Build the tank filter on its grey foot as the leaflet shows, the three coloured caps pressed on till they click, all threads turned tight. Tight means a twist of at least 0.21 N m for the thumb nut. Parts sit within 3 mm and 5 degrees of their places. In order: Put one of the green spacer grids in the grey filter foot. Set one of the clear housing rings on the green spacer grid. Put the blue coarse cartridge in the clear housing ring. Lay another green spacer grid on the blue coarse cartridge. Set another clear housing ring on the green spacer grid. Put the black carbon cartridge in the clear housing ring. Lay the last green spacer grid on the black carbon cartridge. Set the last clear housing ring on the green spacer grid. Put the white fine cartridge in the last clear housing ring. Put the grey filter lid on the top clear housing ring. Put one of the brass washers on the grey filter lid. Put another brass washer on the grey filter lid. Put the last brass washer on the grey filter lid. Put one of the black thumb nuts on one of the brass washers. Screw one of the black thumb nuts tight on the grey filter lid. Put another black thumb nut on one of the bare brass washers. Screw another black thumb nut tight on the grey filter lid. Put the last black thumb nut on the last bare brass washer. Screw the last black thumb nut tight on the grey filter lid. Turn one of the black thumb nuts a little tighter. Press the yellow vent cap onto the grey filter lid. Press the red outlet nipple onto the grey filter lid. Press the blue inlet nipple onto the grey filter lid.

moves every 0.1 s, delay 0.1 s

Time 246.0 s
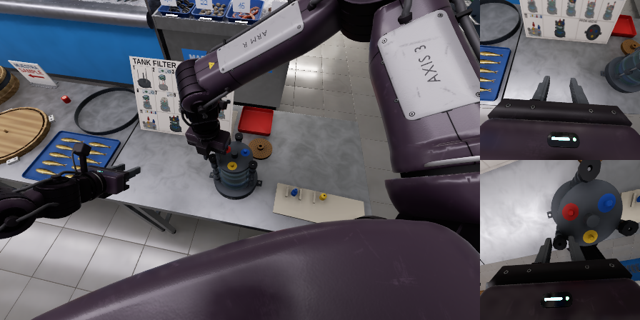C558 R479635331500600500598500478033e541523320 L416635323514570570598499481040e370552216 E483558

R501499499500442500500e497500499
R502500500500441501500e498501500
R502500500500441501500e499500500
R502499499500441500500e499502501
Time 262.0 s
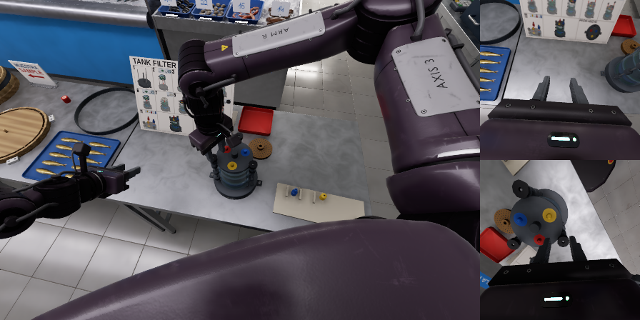C558 R482628331501600500438501421038e551533325 L416635323514570570598499481040e370552216 E483558

R514500497500463500500e507489497
R514500497500463500500e508490497
R514499496500463500500e508491497
R514499496499463500500e508491497
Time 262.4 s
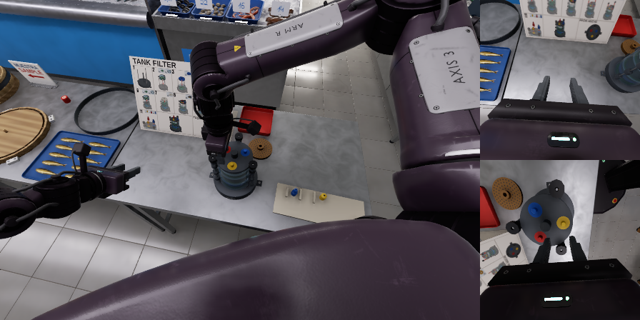C558 R488628330500600500490500400038e556529323 L416635323514570570598499481040e370552216 E483558

R515499497499463500500e508492497
R515499497500463500500e507491496
R514500497500464500500
R514499497500464500500
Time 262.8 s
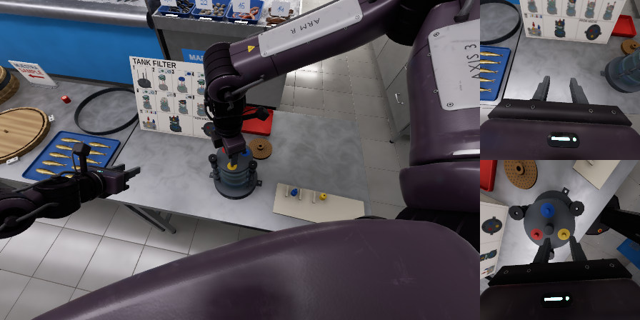C558 R493628328500600500545500411038e560525322 L416635323514570570598499481040e370552216 E483558

R514499497500463501500
R514500497500463500500
R514500497500463500500e505490495
R514499496500463500500e507491495
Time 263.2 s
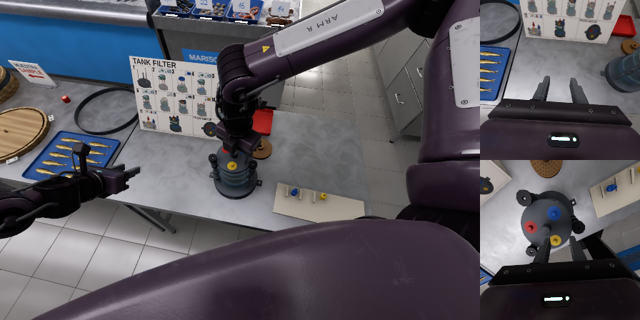C558 R499628327500600500586500448038e564522320 L416635323514570570598499481040e370552216 E483558

R513499497500463500500e512502499
R513501497500463500500e512505500
R512503497500463500500e512510502
R511504497500465500500e509507501
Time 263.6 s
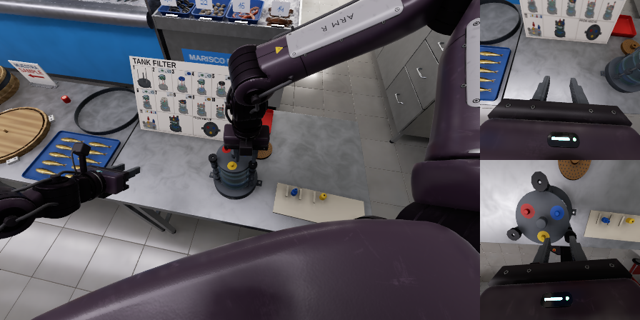C558 R504628326500600500600500503038e568520319 L416635323514570570598499481040e370552216 E483558

R511508498500472500500
R510512498500480500500e505508502
R507514497500489500500e505513504
R504513498e503515505
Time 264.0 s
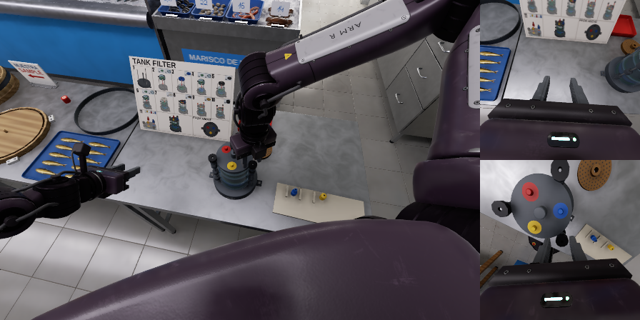C558 R508632326500600500590500544038e572524319 L416635323514570570598499481040e370552216 E483558

R502507499e501508503
hold
hold
hold
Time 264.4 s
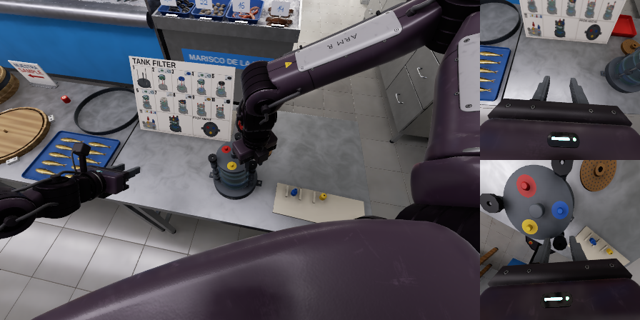C558 R509635325500600500588500547038e573527320 L416635323514571570598499481040e370552216 E483558

hold
R501500500500500500480
hold
hold
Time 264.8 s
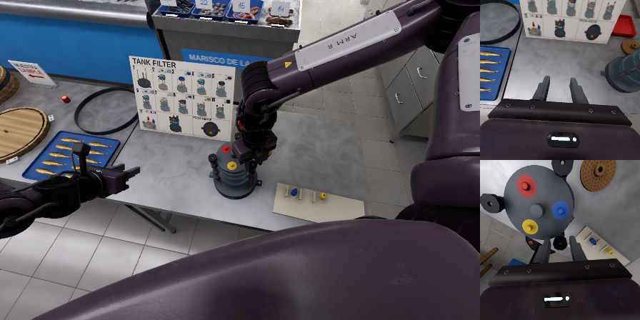C558 R509635325501600500588500547038e573527320 L416635323514570570598499481040e370552216 E483558

R501499499
hold
hold
R501499499500504501500
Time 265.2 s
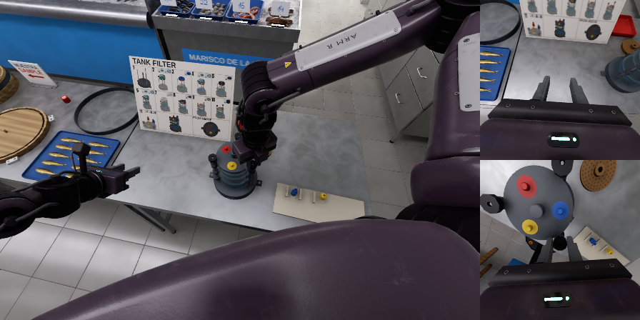C558 R509635325501600500588500547027e572527320 L416635323514570570598499481040e370552216 E483558

R501499499500524501500
R501499499500546500500
R501499499500556500500e503510502
R501499499500558500500
